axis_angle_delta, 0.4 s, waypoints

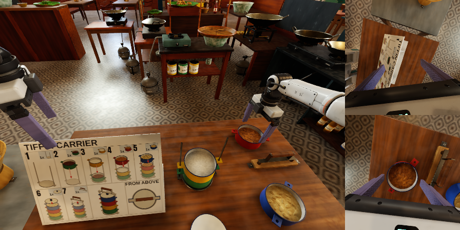R 575 -464 827, 0 0 -100, -100 -6 0, 128. L 492 312 1038, 0 0 -100, 92 39 0, 128. Base. Camera 152 -11 1359, 73 -10 -68, -13 -99 0

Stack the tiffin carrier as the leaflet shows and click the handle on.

right position: 0.0 0.0 -4.6; rotation: 0.01 0.62 0.78 0.1
left position: 0.0 0.0 0.0
base: 0.0 0.0 0.0
